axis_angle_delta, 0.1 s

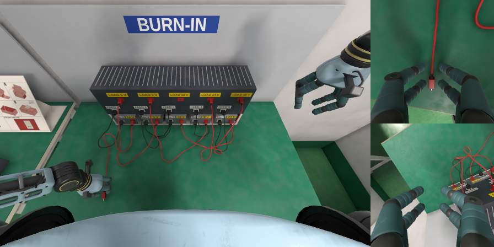R 391 -350 384, 0 0 -100, 42 91 0, 29, tips 19 -23 131, 19 23 131, -19 22 131, -19 -23 131. L 221 358 24, -1 0 -100, 28 -96 0, 23, tips 18 20 131, 19 -20 131, -19 -19 131, -19 19 131. Base. Head 0 57. Camera 123 0 686, 55 0 -84, 0 -100 0

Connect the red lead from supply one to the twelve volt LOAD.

right position: 0.0 0.0 0.0; gripper: 2.9; thumb: 0.0 0.0 0.0; index: 0.0 0.0 0.0; middle: 0.0 0.0 0.0; ring: 0.0 0.0 0.0
left position: -0.1 0.0 -1.0; rotation: -0.13 -0.54 -0.83 0.1; gripper: 2.3; thumb: 0.0 0.0 -0.1; index: 0.0 0.0 0.0; middle: 0.0 0.0 0.0; ring: 0.0 0.0 -0.1
base: 0.0 0.0 0.0
